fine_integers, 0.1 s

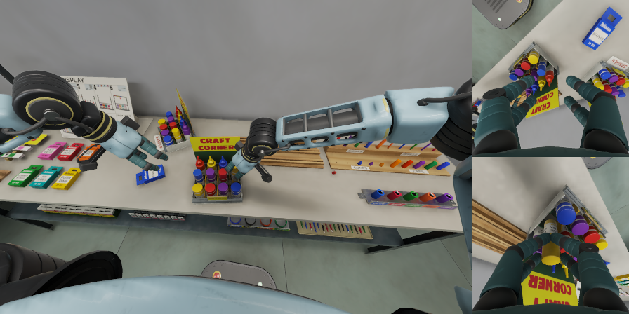R 436 47 138, 21 26 -94, -78 63 0, 0, tips 18 -6 130, 19 8 130, -19 23 131, -19 -21 131. L 364 281 256, 29 -21 -93, 53 84 -2, 45, tips 18 31 131, 19 -31 131, -19 -31 131, -19 31 131. Base. Camera 128 13 596, 62 9 -78, 15 -99 0
43607,4689,13827,-12169,25496,2061,0,1842,-562,13016,1857,751,13023,-1857,2268,13081,-1857,-2118,13105,36382,28063,25598,7722,26816,-1709,4547,1834,3074,13081,1857,-3092,13079,-1857,-3057,13099,-1857,3051,13074,0,0,0

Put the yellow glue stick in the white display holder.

43522,4676,10278,-12168,25468,2070,45,1841,-313,12915,1857,417,12872,-1857,1858,12992,-1857,-1735,13011,36383,28050,25597,7721,26815,-1718,4505,1834,3128,13078,1857,-3119,13094,-1857,-3059,13101,-1857,3012,13071,-2,1,0
